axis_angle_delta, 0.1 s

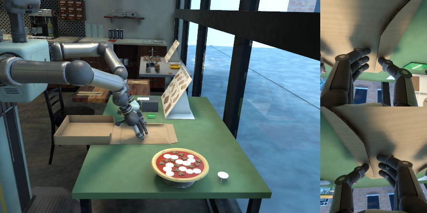R 647 -80 829, 48 1 -88, 1 100 2, 22, tips 0 -20 143, 23 16 144, 0 19 146, -23 19 146. L 643 82 829, 47 -2 -88, 0 100 -2, 20, tips 0 20 143, 23 -16 144, 0 -18 146, -23 -18 146. Base. Camera 656 -1282 1459, 6 93 -36, 100 -5 4

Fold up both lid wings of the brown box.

right position: -0.1 0.0 -1.3; rotation: 0.85 0.51 -0.10 10.1; gripper: 1.7; thumb: 0.0 0.3 0.0; index: 0.0 0.3 0.2; middle: 0.0 -0.2 0.0; ring: 0.0 -0.2 0.0
left position: 0.0 0.1 -1.1; rotation: -0.86 0.50 0.05 10.1; gripper: 1.5; thumb: 0.0 -0.4 0.0; index: 0.0 -0.2 0.2; middle: 0.0 0.2 0.0; ring: 0.0 0.2 0.0
base: 0.0 0.0 0.0
